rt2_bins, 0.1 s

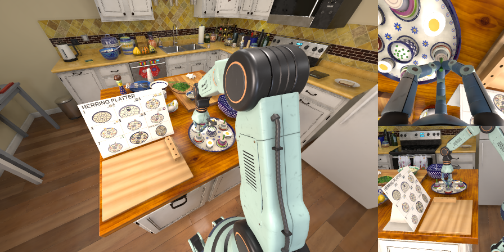R 468 -120 88, 0 0 -100, 27 96 0, 2, tips 0 -9 146, 9 5 146, -8 4 146. Base. Camera 45 172 616, 64 -33 -70, -47 -89 0

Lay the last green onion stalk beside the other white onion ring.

0 128 128 127 128 128 128 255 128 128 128 128 128 128 128 128 128 128 128 128
